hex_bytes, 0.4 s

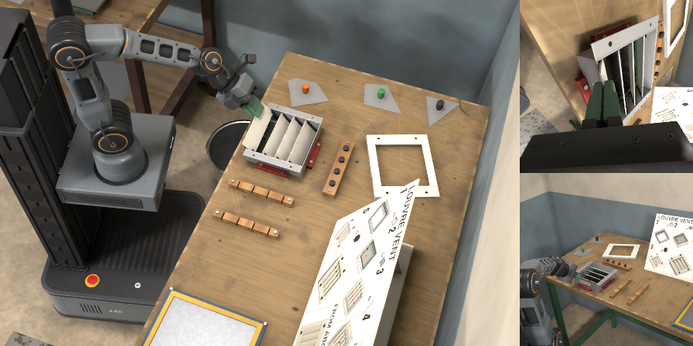R 2 1317 1135, 66 71 -23, 66 -70 -26, 1. Base. Camera 1386, 1 82 58, 100 -1 0

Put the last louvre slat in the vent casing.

80380387C7F87C17F1FFF800800800
